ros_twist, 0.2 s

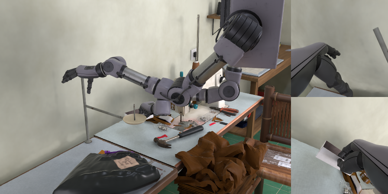R 515 -258 102, 31 -36 -88, 59 -65 48, 0, tips 19 60 115, 22 69 126, 5 73 126, -14 78 122, -39 98 105. L 743 21 371, 55 -5 -84, -83 -17 -53, 96, tips 15 12 123, 26 -105 124, 5 -106 125, -16 -106 122, -40 -102 103. Base. Camera 37 1404 901, 25 -90 -37, -97 -26 -3

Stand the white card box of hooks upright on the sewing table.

right_twist: {linear: {x: 0.118, y: -0.012, z: 0.003}, angular: {x: -0.01, y: 0.03, z: -0.48}}
right_gripper: {position: 0.000}
right_thumb: {thumb_x: 0.000, thumb_y: 0.000, thumb_z: 0.000}
right_index: {index_x: 0.000, index_y: 0.000, index_z: 0.000}
right_middle: {middle_x: 0.000, middle_y: 0.000, middle_z: 0.000}
right_ring: {ring_x: 0.000, ring_y: 0.000, ring_z: 0.000}
right_little: {little_x: 0.000, little_y: 0.000, little_z: 0.000}
left_twist: {linear: {x: 0.000, y: 0.000, z: 0.000}, angular: {x: 0.00, y: 0.00, z: 0.00}}
left_gripper: {position: 0.096}
left_thumb: {thumb_x: 0.000, thumb_y: 0.000, thumb_z: 0.000}
left_index: {index_x: 0.000, index_y: 0.000, index_z: 0.000}
left_middle: {middle_x: 0.000, middle_y: 0.000, middle_z: 0.000}
left_ring: {ring_x: 0.000, ring_y: 0.000, ring_z: 0.000}
left_little: {little_x: 0.000, little_y: 0.000, little_z: 0.000}
cmd_vel: {linear: {x: 0.000, y: 0.000}, angular: {z: 0.00}}
